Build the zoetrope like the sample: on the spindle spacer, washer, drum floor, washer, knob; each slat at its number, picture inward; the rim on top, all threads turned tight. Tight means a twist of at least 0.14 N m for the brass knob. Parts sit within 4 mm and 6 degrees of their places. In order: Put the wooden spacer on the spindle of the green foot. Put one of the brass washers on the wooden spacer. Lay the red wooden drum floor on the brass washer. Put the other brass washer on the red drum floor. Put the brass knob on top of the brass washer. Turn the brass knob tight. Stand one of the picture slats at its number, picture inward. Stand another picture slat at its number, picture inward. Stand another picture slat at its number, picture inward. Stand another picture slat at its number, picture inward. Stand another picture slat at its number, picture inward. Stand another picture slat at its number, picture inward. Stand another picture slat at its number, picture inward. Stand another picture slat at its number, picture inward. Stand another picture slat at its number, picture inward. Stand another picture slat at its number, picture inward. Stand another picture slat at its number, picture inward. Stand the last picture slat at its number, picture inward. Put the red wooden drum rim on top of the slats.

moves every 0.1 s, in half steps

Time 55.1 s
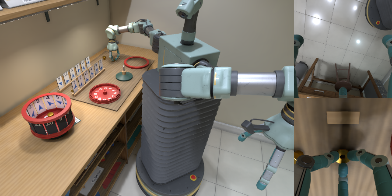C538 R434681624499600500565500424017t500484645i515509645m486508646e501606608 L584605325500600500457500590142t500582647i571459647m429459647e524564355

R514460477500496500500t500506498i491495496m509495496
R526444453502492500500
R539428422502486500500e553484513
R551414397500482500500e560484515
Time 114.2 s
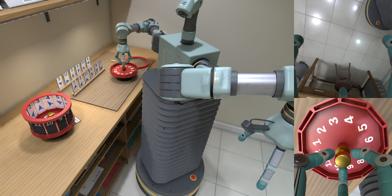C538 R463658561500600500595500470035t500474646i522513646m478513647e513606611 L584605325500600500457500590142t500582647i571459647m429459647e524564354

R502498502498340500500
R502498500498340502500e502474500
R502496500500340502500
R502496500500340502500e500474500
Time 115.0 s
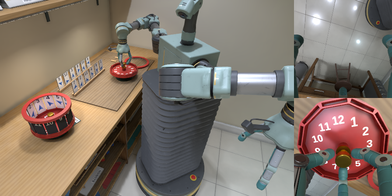C538 R463658561500600500515500599035t500474646i522513646m478513647e513598611 L584605325500600500457500590142t500582647i571459647m429459647e524564355

R502498500500340500500e496476498
R502498502500340500500
R502498502498340500500
R502498500498338500500e498474496
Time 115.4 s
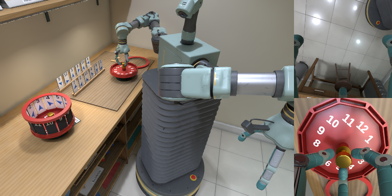C538 R463658561501600500434501575035t500474646i522513646m478513647e513593610 L584605325500600500457500590142t500582647i571459647m429459647e524564355

R502498500498340502500
R502496500500340502500e498480496
R502496502500348502500
R502496500500388500500
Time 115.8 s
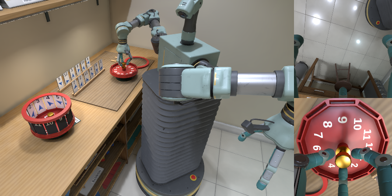C538 R463658561500600500400500501035t500474646i522513646m478513647e513589610 L584605325500600500457500590142t500582647i571459647m429459647e524564355

R502498500500434500500
hold
hold
hold
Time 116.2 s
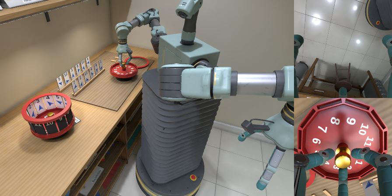C538 R463658561500600500402500482035t500474646i522513646m478513647e513588610 L584605325500600500457500590142t500582647i571459647m429459647e524564355

R502498502
hold
Rt500503500i497498500m504497499
R502498500500504500500t500504500i496498500m505497499
R502498500500510500500m505497500
R502498500500520500500t500504500i496498500m500501500
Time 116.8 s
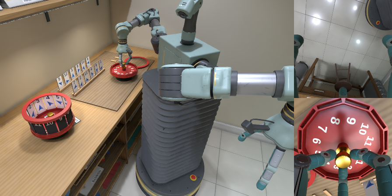C538 R463658561500600500401500483028t500478646i519511646m481511647e513588610 L584605325500600500457500590142t500582647i571459647m429459647e524564355

R502498500500534500500t500504500i496498500m499500500
R502498500500570500500t500499500i499500500m502499499e498514502
R502498502500608500500t500503498i494497497m509494497
R500498502500636500500t500507496i489495494m513492494e498528504
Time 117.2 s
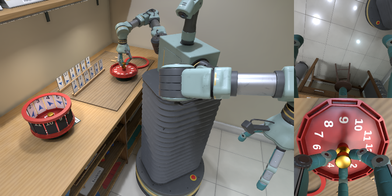C538 R463658561500600500401500514026t500479646i518510647m482512647e513589610 L584605325500600500457500590142t500582647i571459647m429459647e524565355

R502498502500650500500t500508497i488494494m512492494
R502498502500656500500
R504498500500660500500e496530502
R504498500500660500500t500509497i487495494m512491494
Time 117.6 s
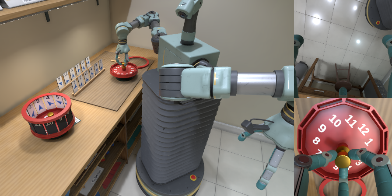C538 R463658561500600500443500582024t500480646i518509646m483511646e513593610 L584605325500600500457500590142t500582647i571459647m429459647e524564355

R502498500500660500500t500510496i485494493m514490493
R502498500500660500500t500511495i484493492m515489492e496528502
R502498500500660500500
R502498500500662500500e494532501
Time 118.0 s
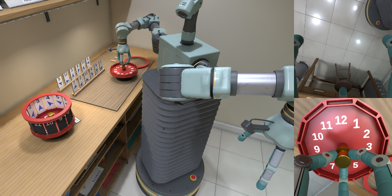C538 R463658561500600500526500597024t500480646i518509646m483511646e513598611 L584605325500600500457500590142t500582647i571459647m429459647e524565355

R502498500500662500500
R502498500500660500500e494530501
R504498500500660500500
R504498500500660500500e494530499 Le496500502
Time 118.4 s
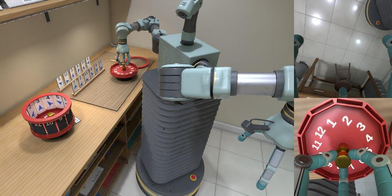C538 R463658561500600500590500543024t500480646i518509646m483511646e513602611 L584605325500600500457500590142t500582647i571459647m429459647e524565355

R502498500500660500500
R502498500500660500500e494532499
R502498500500660500500
R502498500500660500500e492532497
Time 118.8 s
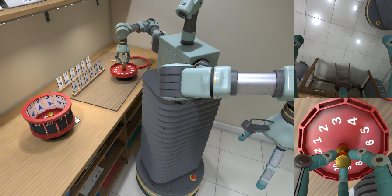C538 R463658561500600500591500459024t500480646i518509646m483511646e513607611 L584605325500600500457500590142t500582647i571459647m429459647e524564355

R502498500500660500500
R502498500500662500500e492532497
R502498500500662500500i483494492
R502498500500660500500e489534495
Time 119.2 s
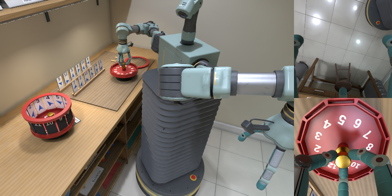C538 R463658561500600500528500404024t500480646i518509646m483511646e512612610 L584605325500600500457500590142t500582647i571459647m429459647e524564355

R502498500500660500500
R502498500500660500500e489536493
R502498500498660500500
R502498500498660500500
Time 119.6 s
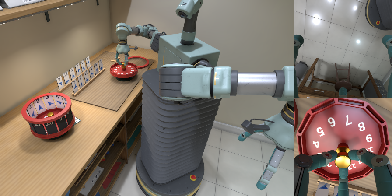C538 R463658561500600500445500416024t500480646i517509646m483511646e511617610 L584605325500600500457500590142t500582647i571459647m429459647e524564355

R502498500498652500500e489534491
R502498500500612500500
R502498500500566500500
hold
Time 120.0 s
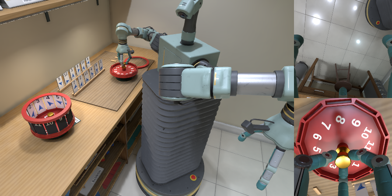C538 R463658561500600500405500468024t500480646i517509646m483511646e510621609 L584605325500600500457500590142t500582647i571459647m429459647e524564355

hold
hold
hold
R502498502500496500500t500508497i488495495m512491494
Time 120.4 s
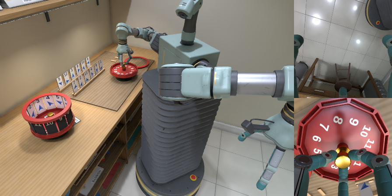C538 R463658561500600500404500473024t500480646i517509646m483511646e510622609 L584605325500600500457500590142t500582647i571459647m429459647e524564355

R502498502500490500500t500503499i496498498m504497498
R502498502500480500500t500499500i501500500m499500500
R502498500500468500500t500498500i502501500m498501500
R502498502500438500500t500497500i502501500m498502500e500488502
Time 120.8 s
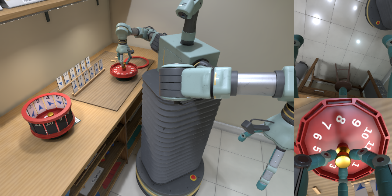C538 R463658561500600500408500461028t500478646i519511646m481511647e510621609 L584605325500600500457500590142t500582647i571459647m429459647e524564355

R502498500500406500500i502501500
R502498500500380500500m499501500
R502498500500368500500t500499500i502501500m498501500e503470506
R502498500500364500500t500499500m498500500
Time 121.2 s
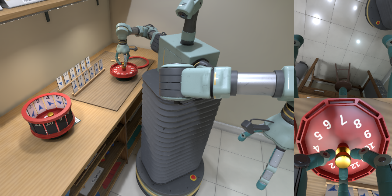C538 R463658561500600500448500415033t500476646i521512646m479513647e511617610 L584605325500600500457500590142t500582647i571459647m429459647e524564355

R502498500500362500500t500498500i501501500
R502498500500362500500i501501500e502472504
R502498500500362500500
R502498500500362500500t500500501
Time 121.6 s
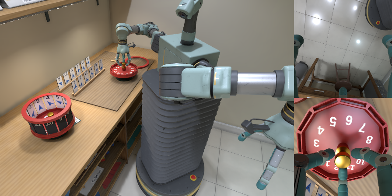C538 R463658561500600500519500402035t500474646i522513646m478513647e512612610 L584605325500600500457500590142t500582647i571459647m429459647e524564355

R502498502500360500500e504474504
R502498502500360500500
R502496502500368500500
R502498500500404500500
